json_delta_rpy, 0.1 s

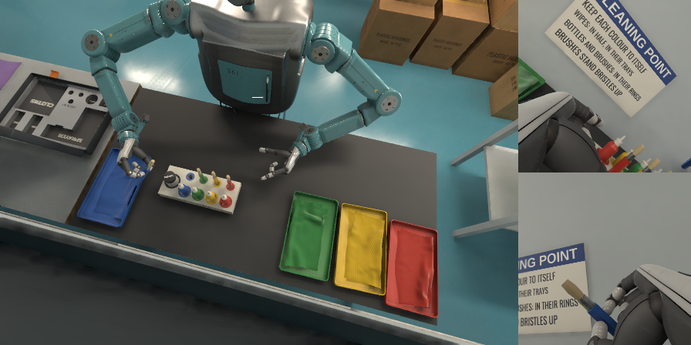R 581 -200 209, 44 82 -36, 80 -18 57, 4, tips 18 33 107, 19 59 107, 6 45 64. L 413 142 130, 32 -95 0, -95 -32 0, 69, tips 16 12 123, 15 -101 125, 6 -44 74. Base. Camera 803 213 1003, -38 -8 -92, -25 97 2

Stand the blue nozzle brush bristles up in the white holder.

{"right": {"position": {"x": -4.7, "y": 0.0, "z": 1.4}, "rotation": {"roll": 2.7, "pitch": 0.1, "yaw": -0.9}, "grip": 0.00}, "left": {"grip": 0.73}}
